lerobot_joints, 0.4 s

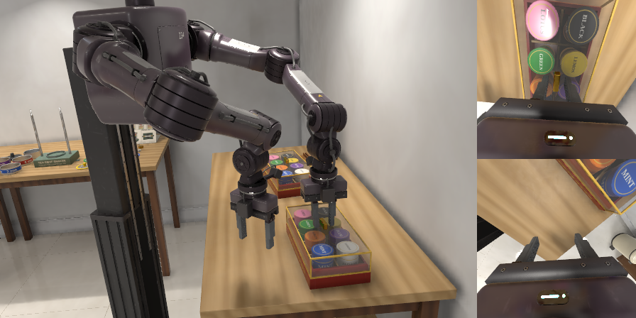R joints 75 36 -109 111 -68 -22 96, 348 -123 117, 0 0 -100, 92 -40 0, 72. L joints 74 6 -104 64 -69 -7 79, 501 11 102, 0 0 -100, 93 36 0, 32. Torso joints 879. Base. Camera 566 -909 613, -28 90 -33, 96 28 -7
{"right_j1.pos": 74.6, "right_j2.pos": 36.3, "right_j3.pos": -109.2, "right_j4.pos": 111.2, "right_j5.pos": -67.6, "right_j6.pos": -21.9, "right_j7.pos": 96.3, "right_grip.pos": 66, "left_j1.pos": 74.2, "left_j2.pos": 6.2, "left_j3.pos": -104.4, "left_j4.pos": 63.6, "left_j5.pos": -68.5, "left_j6.pos": -7.3, "left_j7.pos": 79.3, "left_grip.pos": 29, "t1.pos": 878.7, "forward.pos": 0.0, "left.pos": 0.0, "turn_left.pos": 0.0}

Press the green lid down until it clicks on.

{"right_j1.pos": 74.8, "right_j2.pos": 36.3, "right_j3.pos": -109.1, "right_j4.pos": 111.5, "right_j5.pos": -67.9, "right_j6.pos": -21.8, "right_j7.pos": 96.6, "right_grip.pos": 66, "left_j1.pos": 78.4, "left_j2.pos": 13.8, "left_j3.pos": -102.3, "left_j4.pos": 78.3, "left_j5.pos": -72.8, "left_j6.pos": -8.2, "left_j7.pos": 85.8, "left_grip.pos": 65, "t1.pos": 877.1, "forward.pos": -0.1, "left.pos": -0.1, "turn_left.pos": 0.0}
